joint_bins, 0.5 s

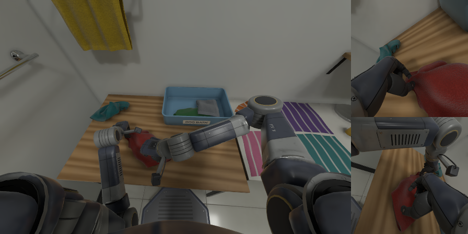R joints 12 76 -104 119 40 -57 54, 286 105 93, 2 5 -100, 41 91 5, 29, tips 15 17 124, 15 77 125, 6 44 74, -10 40 66, -21 39 60. L joints 82 -5 -70 119 -5 -77 0, 433 261 36, 5 1 -100, -97 -24 -6, 0, tips 16 -38 123, 16 -57 124, 6 -45 62, -10 -43 56, -22 -42 51. Torso joints 502. Base. Head 0 52. Camera 108 0 616, 61 0 -79, 0 -100 0

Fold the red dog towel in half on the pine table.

123 124 136 133 116 103 154 79 128 128 128 128 128 128 128 128 128 128 128 128 128 128 128 128 178 115 142 158 111 159 0 128 128 128 128 128 128 128 128 128 128 128 128 128 128 128 127 128 128 128 128 128
